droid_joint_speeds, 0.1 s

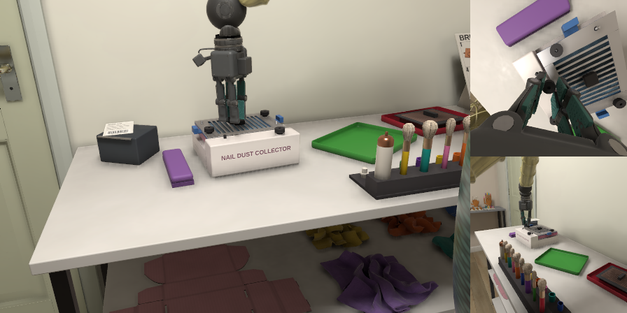R joints 129 8 45 93 -46 -58 23, 747 65 137, -1 0 -100, 54 -84 0, 22. Torso joints 532. Base. Camera -53 512 387, 81 -46 -37, -50 -86 -4

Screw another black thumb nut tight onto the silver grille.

[-0.33, 0.10, 0.34, -0.32, -0.36, -0.34, -1.82, 0.84, 0.001, 0.000, 0.000, 0.00]
